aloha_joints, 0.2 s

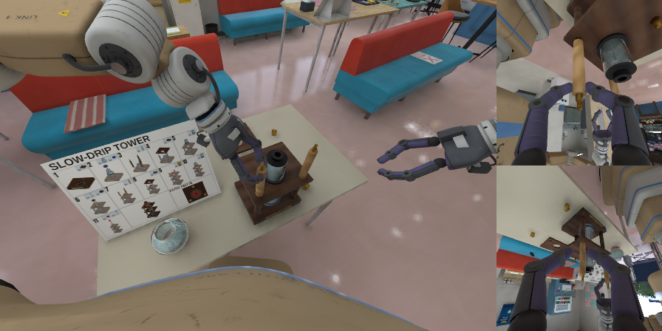R joints 129 76 -118 119 -60 27 -19, 358 -304 300, 18 55 -82, -95 32 0, 19, tips 0 -18 146, 0 18 147. L joints 106 22 -95 111 -50 19 -3, 320 -9 303, -12 -56 -82, 98 -21 0, 15, tips 0 16 145, 0 -16 146. Torso joints 495. Base. Head 4 54. Camera 94 3 634, 58 4 -81, 7 -100 0
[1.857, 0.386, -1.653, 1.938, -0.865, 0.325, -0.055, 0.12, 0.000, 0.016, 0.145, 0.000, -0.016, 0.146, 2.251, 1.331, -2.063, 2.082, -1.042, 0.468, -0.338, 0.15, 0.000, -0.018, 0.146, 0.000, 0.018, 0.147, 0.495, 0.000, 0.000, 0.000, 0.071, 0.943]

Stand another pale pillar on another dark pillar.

[1.843, 0.389, -1.659, 1.945, -0.861, 0.309, -0.062, 0.01, 0.000, -0.004, 0.135, 0.000, 0.015, 0.130, 2.251, 1.330, -2.063, 2.082, -1.042, 0.468, -0.338, 0.15, 0.000, -0.018, 0.146, 0.000, 0.017, 0.147, 0.495, 0.000, 0.000, 0.000, 0.070, 0.942]
